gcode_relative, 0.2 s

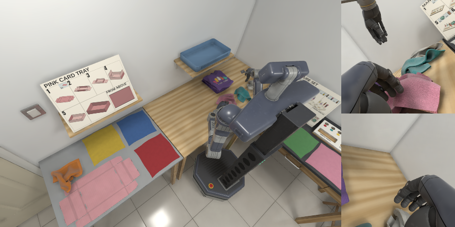R 425 -433 193, 15 -15 -98, 70 -68 21, 52, tips 15 14 125, 21 80 126, 4 80 126, -13 81 122, -27 83 109. L 325 -165 35, 18 -65 -74, -20 71 -67, 34, tips 15 -23 124, 21 -72 125, 4 -74 125, -13 -73 122, -28 -75 109. Base. Camera -188 747 1225, 49 -32 -81, -52 -85 2

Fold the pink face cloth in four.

T1 G91 G1 X0.5 Y0.3 Z-0.7 A0.0 B0.0 C0.0 S51.7
T2 G91 G1 X-1.2 Y-4.3 Z-3.3 A-0.8 B-0.2 C0.0 S35.8
